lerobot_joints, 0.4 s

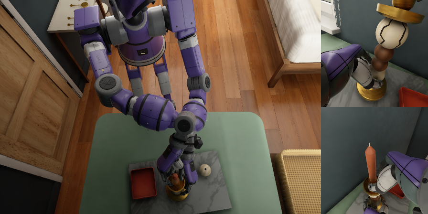R joints 118 -5 -97 55 -132 93 -32, 690 22 1037, 56 14 -82, 24 -97 0, 12, tips 15 28 124, 16 66 126, 6 44 71, -10 40 63. L joints 62 11 -34 72 12 -45 78, 691 25 862, 34 -63 -70, -88 -47 0, 29, tips 16 -17 125, 16 -77 125, 7 -45 63, -10 -43 56. Torso joints 437. Base. Camera 813 16 1828, -48 1 -88, 19 98 -9
{"right_j1.pos": 117.6, "right_j2.pos": -4.6, "right_j3.pos": -97.5, "right_j4.pos": 54.7, "right_j5.pos": -132.3, "right_j6.pos": 92.5, "right_j7.pos": -31.8, "right_grip.pos": 13, "right_thumb_x.pos": 15.1, "right_thumb_y.pos": 27.8, "right_thumb_z.pos": 124.0, "right_index_x.pos": 15.5, "right_index_y.pos": 65.9, "right_index_z.pos": 125.6, "right_middle_x.pos": 6.1, "right_middle_y.pos": 43.9, "right_middle_z.pos": 71.4, "right_ring_x.pos": -10.1, "right_ring_y.pos": 40.4, "right_ring_z.pos": 63.3, "left_j1.pos": 62.3, "left_j2.pos": 10.5, "left_j3.pos": -34.3, "left_j4.pos": 72.3, "left_j5.pos": 12.1, "left_j6.pos": -44.7, "left_j7.pos": 77.8, "left_grip.pos": 30, "left_thumb_x.pos": 15.7, "left_thumb_y.pos": -17.3, "left_thumb_z.pos": 124.5, "left_index_x.pos": 15.8, "left_index_y.pos": -77.4, "left_index_z.pos": 125.2, "left_middle_x.pos": 6.5, "left_middle_y.pos": -44.8, "left_middle_z.pos": 62.9, "left_ring_x.pos": -9.9, "left_ring_y.pos": -43.2, "left_ring_z.pos": 55.9, "t1.pos": 436.7, "forward.pos": 0.0, "left.pos": 0.0, "turn_left.pos": 0.0}

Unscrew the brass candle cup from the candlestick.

{"right_j1.pos": 118.6, "right_j2.pos": 17.6, "right_j3.pos": -97.4, "right_j4.pos": 78.2, "right_j5.pos": -131.2, "right_j6.pos": 61.6, "right_j7.pos": -59.6, "right_grip.pos": 0, "right_thumb_x.pos": 15.5, "right_thumb_y.pos": 37.9, "right_thumb_z.pos": 121.8, "right_index_x.pos": 16.9, "right_index_y.pos": 55.5, "right_index_z.pos": 122.5, "right_middle_x.pos": 6.1, "right_middle_y.pos": 44.1, "right_middle_z.pos": 66.7, "right_ring_x.pos": -10.1, "right_ring_y.pos": 41.0, "right_ring_z.pos": 58.4, "left_j1.pos": 62.3, "left_j2.pos": 10.3, "left_j3.pos": -34.5, "left_j4.pos": 71.4, "left_j5.pos": 12.1, "left_j6.pos": -44.4, "left_j7.pos": 77.7, "left_grip.pos": 15, "left_thumb_x.pos": 15.0, "left_thumb_y.pos": -44.4, "left_thumb_z.pos": 118.3, "left_index_x.pos": 17.5, "left_index_y.pos": -51.8, "left_index_z.pos": 119.5, "left_middle_x.pos": 6.5, "left_middle_y.pos": -44.9, "left_middle_z.pos": 62.9, "left_ring_x.pos": -9.9, "left_ring_y.pos": -43.3, "left_ring_z.pos": 55.9, "t1.pos": 436.5, "forward.pos": 0.0, "left.pos": 0.0, "turn_left.pos": 0.0}
